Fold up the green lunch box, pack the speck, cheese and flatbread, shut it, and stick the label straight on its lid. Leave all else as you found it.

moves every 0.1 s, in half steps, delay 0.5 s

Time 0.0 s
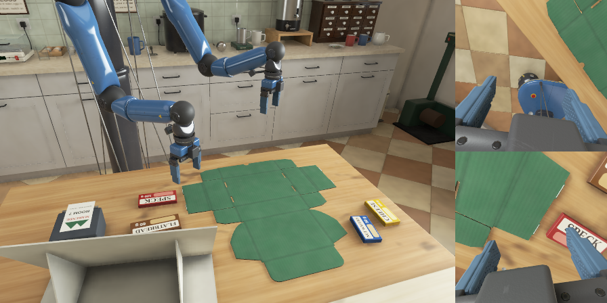C532 R468655451500600500443500418094e399602491 L546626530500600500443500418094e480591569

hold
R485494517496500498500 L485514495496498489500
R461484546490502493500 L464538488490496473500
R441474565485502489500 L434544490490496469500
R431464574484502486500 L409536502491498472500
R426458578488502483500 L396526511492498479500
R425454578492500483500 L391520516494498489500
R425450571494498484500 L393514521495500496500
R429450564496498485500 L393510526496502498500
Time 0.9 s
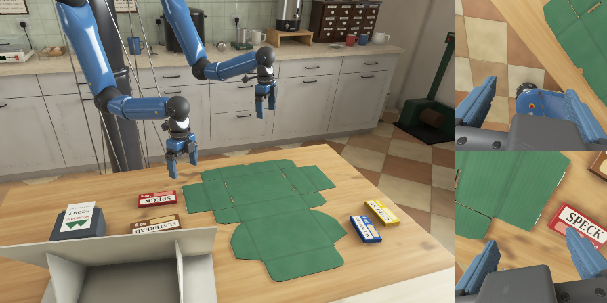C532 R461652459504600493442497419094e387606499 L538633528515599495445504416094e466599574

R449464545500498491500 L391506531497504501500
R477484520 L389502535497504503500
L394498535495504506500
R503500499500500500500 L402496536496506509500
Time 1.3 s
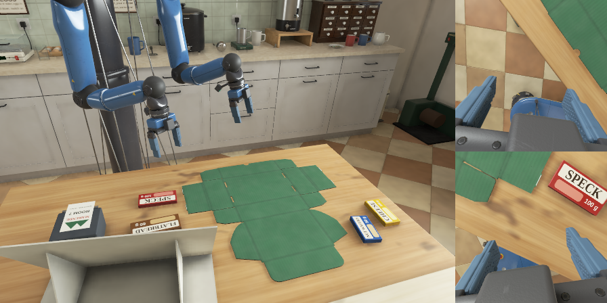C532 R444642477517597485442498419094e362606510 L514637532526596490446506416094e443606589

R503500499 L431496525
L469500510
hold
hold
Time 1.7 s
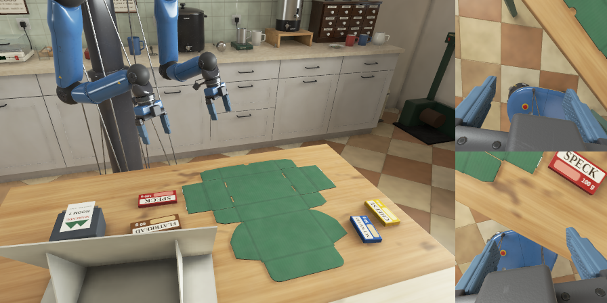C532 R438637483521597485442500418094e352604512 L490637540525596486444502417094e426605606

hold
hold
hold
B502505495
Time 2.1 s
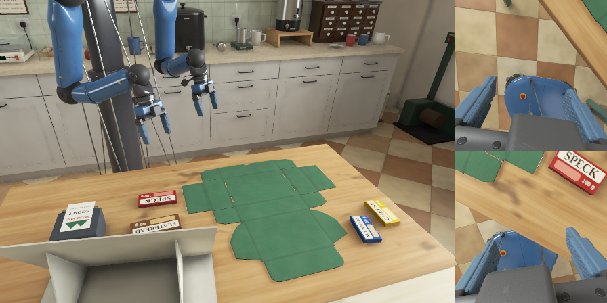C532 R438637483521597485442500418094e352604512 L481637544522596485443500418094e422604614

B506512488
B511521480
L507502503499500502500 B516528472
B520535465
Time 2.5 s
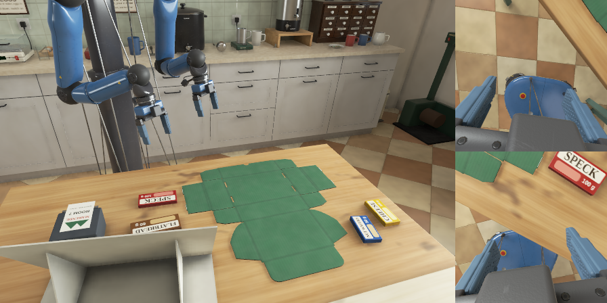C532 R438637483521597485442500418094e352604512 L481637544522597485443500418094e422604613

B523541459
B525546454
B528550449
R500500500 B531554445
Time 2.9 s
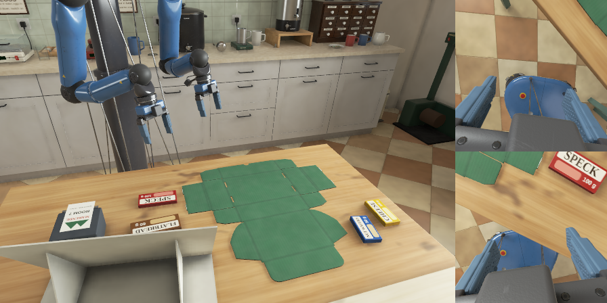C532 R441637484521597484438500422094e357604519 L487637543521596484438501422094e433604615

B533557442
B534558440
B534558440
B533558441
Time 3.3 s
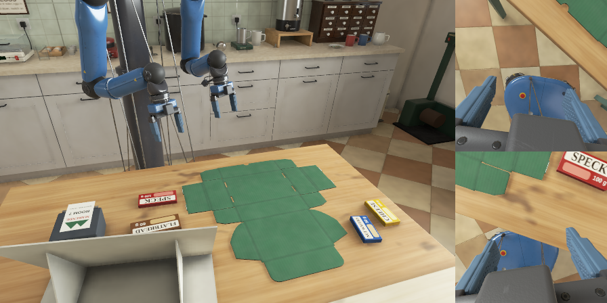C532 R450637487518597481429500430094e368604529 L503637540518597482429500430094e453604618

B532557442
B531553445
B529550449
B526546453
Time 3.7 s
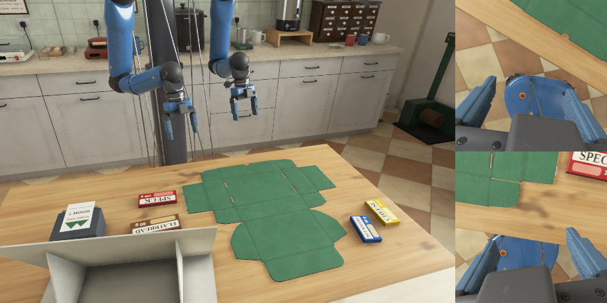C532 R464637489514597478416500446094e395604548 L527637530514597478416500446094e498604616

B522541458
B519534465
B515527472
B511520480
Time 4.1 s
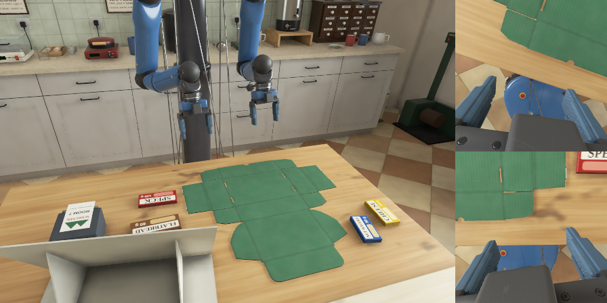C532 R475637489510597476409500459094e413604557 L544637519510597476409500459094e524604610

B506513488
B502505495
hold
hold
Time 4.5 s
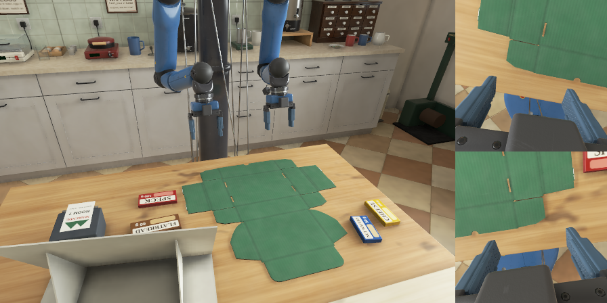C532 R484637487507597475404500472094e435604563 L556637508507597475404500471094e552604599

hold
hold
L503500499
hold
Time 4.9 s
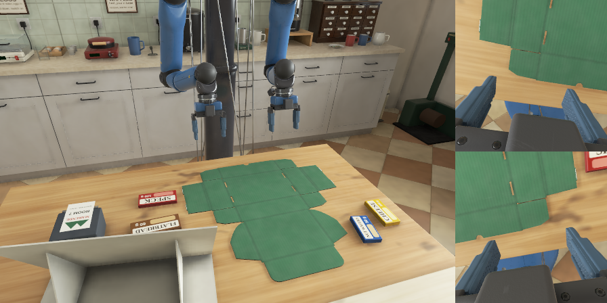C532 R485637486506597475403500474094e438604564 L558637506507597475404500474094e556604597

hold
hold
hold
R500504500 L500504500
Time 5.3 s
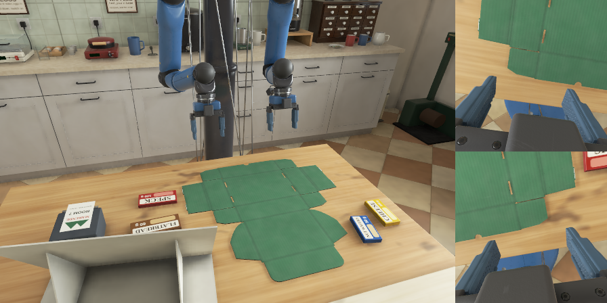C532 R485637486507597475403500474094e438604564 L557637506507597475404500474094e556604597

R500516500e500516500 L500516500e500516500
R500528500e500532500 L500528500e500532500
R500528500e501534498 L500528500e501534498
R500516500e501520498 L500516500e500520500
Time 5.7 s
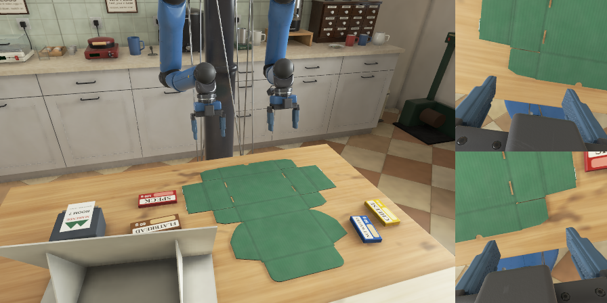C532 R485637486507597475403500474094e438604564 L557637506507597475404500474094e556604597

R500506500 L500506500
hold
hold
hold
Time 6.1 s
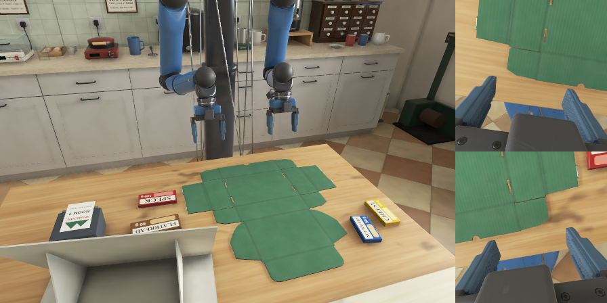C532 R485642486507597475403500474094e438609564 L558642506507597475404500474094e556609597

R515508500500472504500 L492512459504500502500
R528516502501446512500 L485522418508498502500
R533520500502436514500 L482524401510498502500
R532520497503436512500 L482524401509500504500
R533520500501436512500 L482524406509500504500
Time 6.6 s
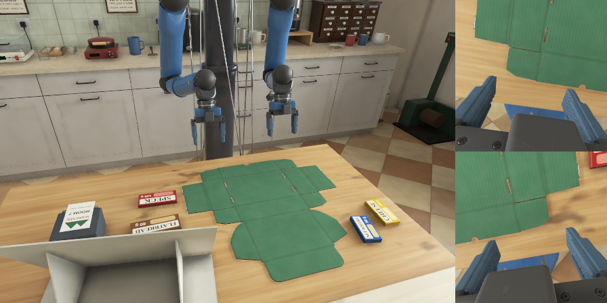C532 R485643486507597475403500474094e438609564 L558643506507597475404500474094e556610597

R533520504501436512500 L480526409510498502500
R531518503501436512500 L480534414510498502500
R530518503501438512500 L484546420512500503500
R532520502502438514500 L487566437514500504500
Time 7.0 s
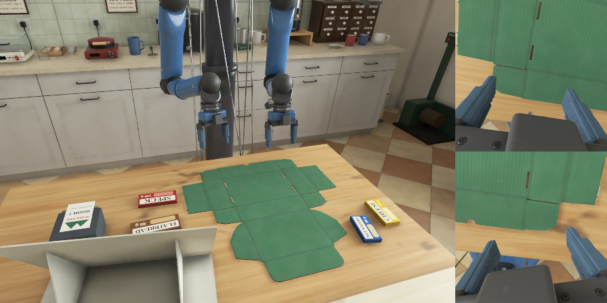C532 R492647486508598480425492434094e440611559 L553648486505598482404500473094e555613574

R532522502502436514500 L490580454516500503500
R535526501501436512500 L493576472512500503500
R539534502504440511500 L496562489505500503500
R544558505505454509500 L499554502502500501500
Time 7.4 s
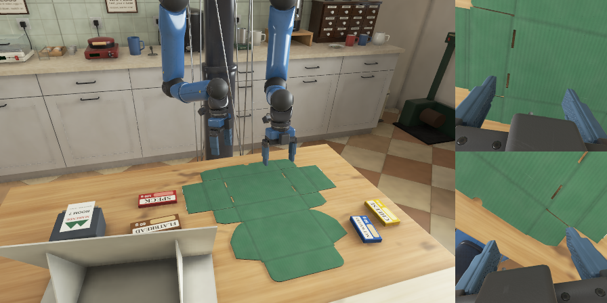C532 R499651487508599485466488407094e443612554 L549656467504600491404501472094e553610551

R547576504506472507500 L501548507
R530552503505488503500 L501536507
R510518498 L503536508
R501504494500500500500
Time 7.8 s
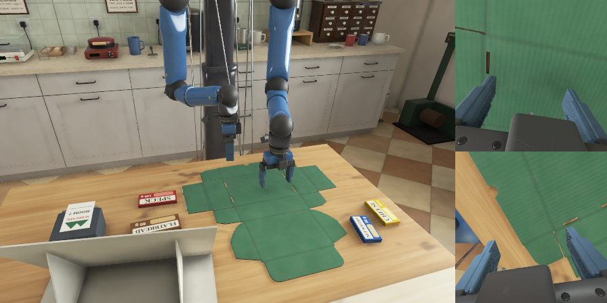C532 R507658487504599490515490402094e448613547 L547672460502600500404502472094e552606539

R499502493500500500500
hold
R503504495
R504526491
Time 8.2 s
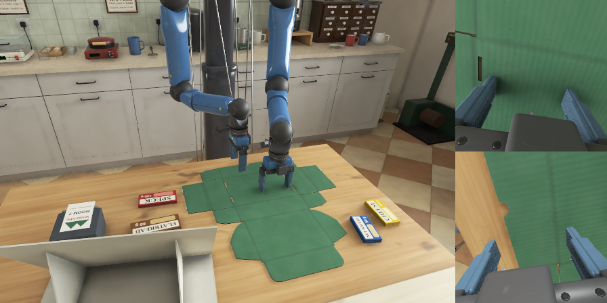C532 R513668488502600493528493404094e452612543 L547675460500600499404500472093e553605538

R504544486
R504532482 L500536513
R506512478 L499536517
R509504476 L498536519
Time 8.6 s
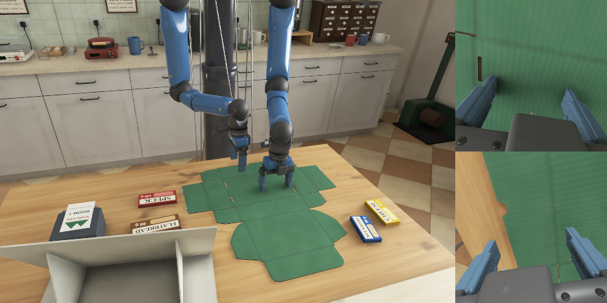C532 R513669488502600493528493404094e452613543 L547675460500600499404500472093e553606538

R509504476
R507502481
hold
R507496481
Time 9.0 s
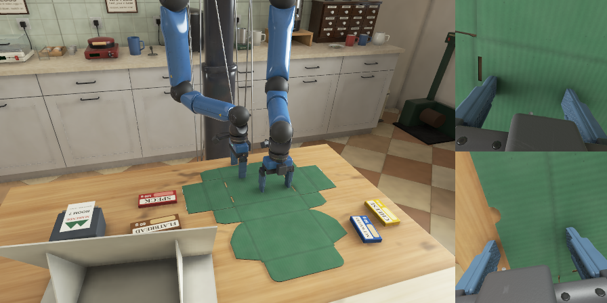C532 R514674486502600494528494404094e453613542 L547675460500600499404500472093e553606538

R507490481
R507486481
R508484482
R508482482
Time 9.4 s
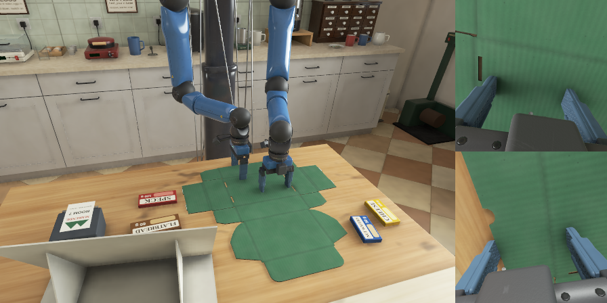C532 R514675485501600496528496404094e455613540 L547675460501600498404500472093e553606539

R508480482
R509478480
R510476478
R509476476
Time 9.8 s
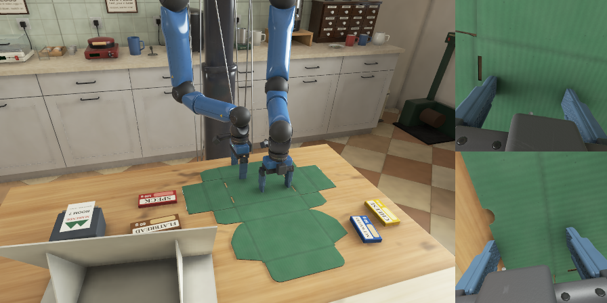C532 R514673484501600496528496404094e455613541 L547675460501600498404500472093e553606539

R510474474
R512472470
R513474466
R513476462495502496500
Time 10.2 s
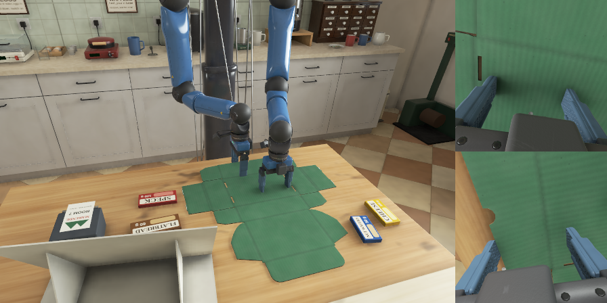C532 R514669483501600495529495404094e456613540 L547675460501600498404500472093e553606539

R513478458494502493500
R511478452486502483500
R509480447477502474500
R506488443471502471500
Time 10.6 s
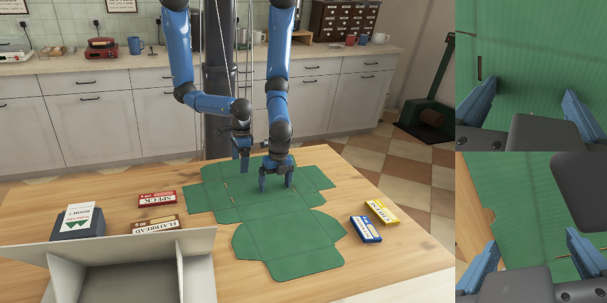C532 R515663480501600496529496404094e458612538 L547675459501600498404500472093e553606539

R505500441469504472500
R503516442472504474500 L500536513
R503530446476504476500 L503536508
R499542453479504479500
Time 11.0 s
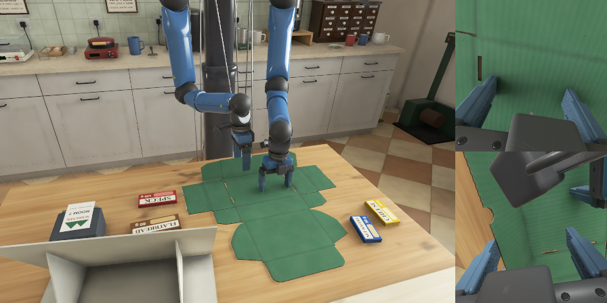C532 R516657475509599492527490404094e459612536 L547675459501600498404500472093e553606539

R497552463481502484500
R504534467482502483500
R505518474486502487500
R504514482
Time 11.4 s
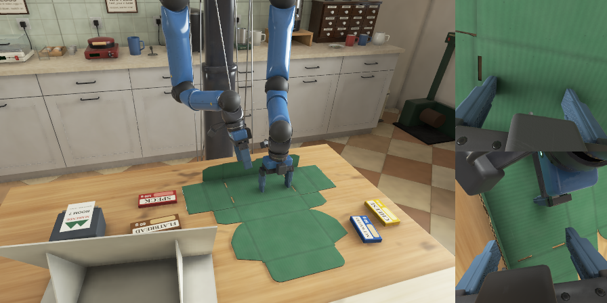C532 R519652463530592473518467407091e454612540 L547675459501600498404500472093e553606538

R501506494498500499460
R486484525504498511460
R470460556509496524460
R448450564515500529500
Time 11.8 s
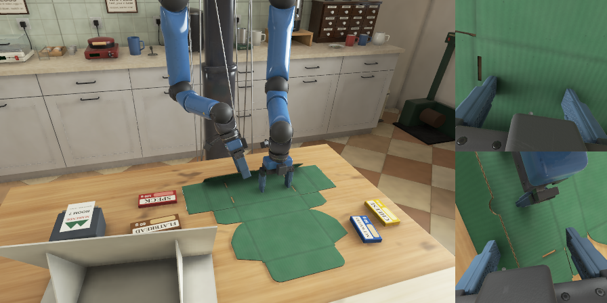C532 R518660458539585464512457411094e451613544 L547675459500600499404500472093e553606538

R430456560518508528460
R418480554515518520460
R409502550512526512460
R406512551509530509460
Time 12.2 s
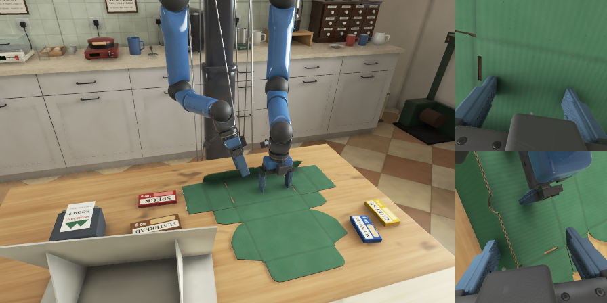C532 R515655464532589467516460410089e449613547 L547675459500600499404500472093e553606538

R410518547508532506469
R435540525506528505500
R465562499505522503500
R489574482504516500500
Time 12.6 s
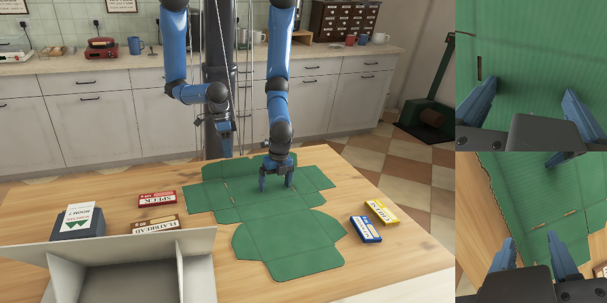C532 R498650478515595474510473404031e443612555 L547675459500600499404500472093e553606538

R504570473503512499500
R505544480
R502516490500502500500
R502502496
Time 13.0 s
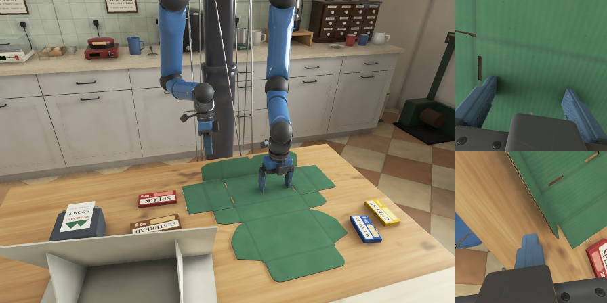C532 R483658485507597476490477403000e438609566 L547675459500600499404500472093e553606538

hold
hold
R503502495
R503502493
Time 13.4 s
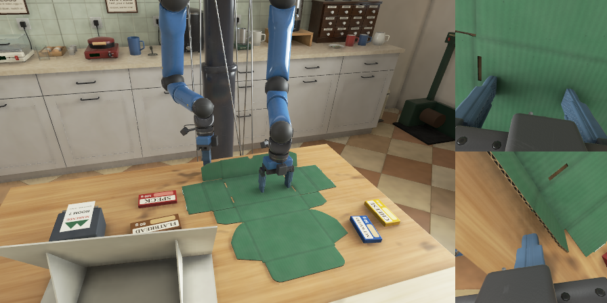C532 R483668482507597477484478404000e440610564 L547675459500600499404500472093e553606538

R504504491
R504504491
hold
hold
R503500469502512496500
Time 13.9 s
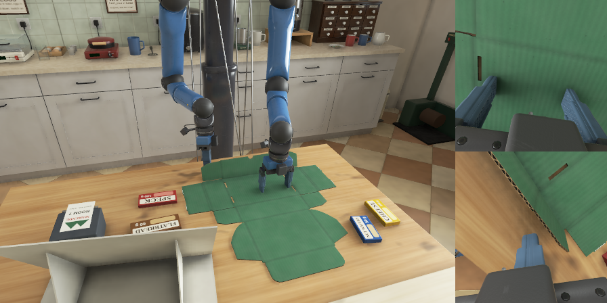C532 R483668482507597476484478404000e440610564 L547675459500600499404500472093e553606538

R506498439503524495500
R511496433504528495500
R518496438507530494500
R528498445509530495500
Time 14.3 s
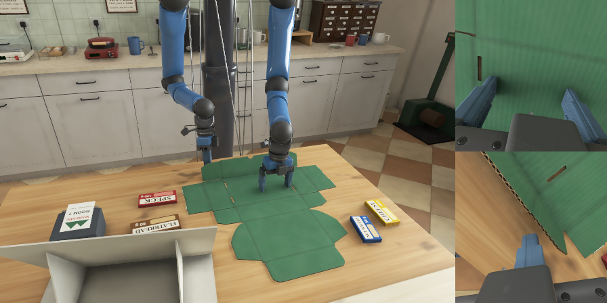C532 R484668481507597476484478404000e440610564 L547675459500600499404500472093e553606538

R539500450510528498500
R550502459512528499500
R557504471514528498500
R560504486515528500500
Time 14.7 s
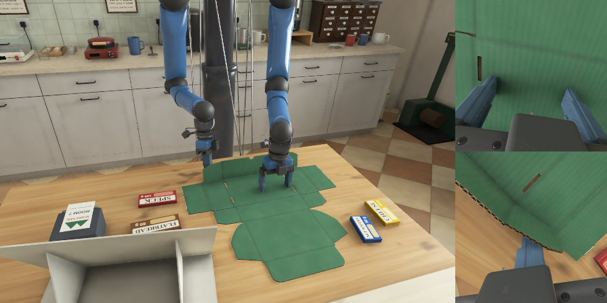C532 R485667470506597477467481408000e447612553 L547675459500600499404500472093e553606538

R557506500515530500500
R551508513515530500500
R544510520514528502500
R536510523510528502500
